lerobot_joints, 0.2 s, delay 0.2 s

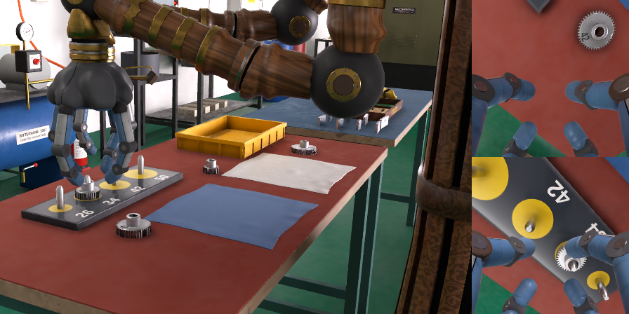R joints -10 28 -28 72 13 -96 -53, 655 68 123, 0 0 -100, 0 100 0, 54, tips 0 -37 179, 36 0 179, 0 37 179, -37 0 179. L joints 17 -5 -6 115 -1 -111 79, 483 318 152, 0 0 -100, 0 -100 0, 54, tips 0 37 179, 37 0 179, 0 -37 179, -37 0 179. Torso joints 599. Base. Camera -106 1048 424, 40 -88 -26, -91 -42 4
{"right_j1.pos": -10.4, "right_j2.pos": 28.0, "right_j3.pos": -28.1, "right_j4.pos": 71.7, "right_j5.pos": 12.9, "right_j6.pos": -96.4, "right_j7.pos": -52.8, "right_grip.pos": 28, "right_thumb_x.pos": 0.0, "right_thumb_y.pos": -36.8, "right_thumb_z.pos": 178.9, "right_index_x.pos": 36.3, "right_index_y.pos": 0.2, "right_index_z.pos": 179.0, "right_middle_x.pos": 0.0, "right_middle_y.pos": 36.6, "right_middle_z.pos": 178.8, "right_ring_x.pos": -36.8, "right_ring_y.pos": -0.3, "right_ring_z.pos": 179.1, "left_j1.pos": 17.5, "left_j2.pos": -4.6, "left_j3.pos": -6.3, "left_j4.pos": 115.5, "left_j5.pos": -0.5, "left_j6.pos": -110.8, "left_j7.pos": 78.6, "left_grip.pos": 27, "left_thumb_x.pos": 0.0, "left_thumb_y.pos": 36.6, "left_thumb_z.pos": 178.7, "left_index_x.pos": 36.6, "left_index_y.pos": 0.0, "left_index_z.pos": 179.0, "left_middle_x.pos": 0.0, "left_middle_y.pos": -36.6, "left_middle_z.pos": 179.0, "left_ring_x.pos": -36.6, "left_ring_y.pos": 0.0, "left_ring_z.pos": 179.0, "t1.pos": 599.2, "forward.pos": 0.0, "left.pos": 0.0, "turn_left.pos": 0.0}

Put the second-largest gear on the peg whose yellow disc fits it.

{"right_j1.pos": -0.5, "right_j2.pos": 22.0, "right_j3.pos": -27.3, "right_j4.pos": 80.3, "right_j5.pos": 10.0, "right_j6.pos": -99.9, "right_j7.pos": -62.2, "right_grip.pos": 27, "right_thumb_x.pos": 0.0, "right_thumb_y.pos": -37.0, "right_thumb_z.pos": 178.9, "right_index_x.pos": 36.5, "right_index_y.pos": 0.2, "right_index_z.pos": 179.0, "right_middle_x.pos": 0.0, "right_middle_y.pos": 36.4, "right_middle_z.pos": 178.8, "right_ring_x.pos": -36.8, "right_ring_y.pos": -0.3, "right_ring_z.pos": 179.3, "left_j1.pos": 16.2, "left_j2.pos": -5.5, "left_j3.pos": -7.7, "left_j4.pos": 114.9, "left_j5.pos": -0.8, "left_j6.pos": -109.4, "left_j7.pos": 81.3, "left_grip.pos": 27, "left_thumb_x.pos": 0.0, "left_thumb_y.pos": 36.5, "left_thumb_z.pos": 178.7, "left_index_x.pos": 36.6, "left_index_y.pos": 0.0, "left_index_z.pos": 179.3, "left_middle_x.pos": 0.0, "left_middle_y.pos": -36.5, "left_middle_z.pos": 179.3, "left_ring_x.pos": -36.6, "left_ring_y.pos": 0.0, "left_ring_z.pos": 179.3, "t1.pos": 599.3, "forward.pos": 0.1, "left.pos": 0.1, "turn_left.pos": 0.0}
